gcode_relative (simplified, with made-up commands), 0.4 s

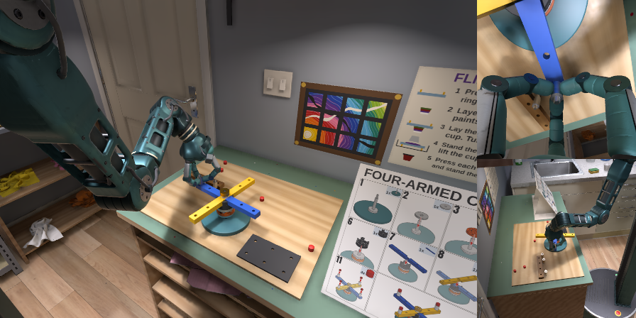R 401 234 90, 0 -6 -100, -82 58 -3, 10, tips 0 -13 135, 12 7 135, -11 7 135. Base. Camera 115 -361 547, 51 70 -50, 80 -59 -1

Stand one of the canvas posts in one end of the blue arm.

G91 G1 X-0.2 Y0.1 Z-9.5 A0.0 B0.0 C0.0 S0.0
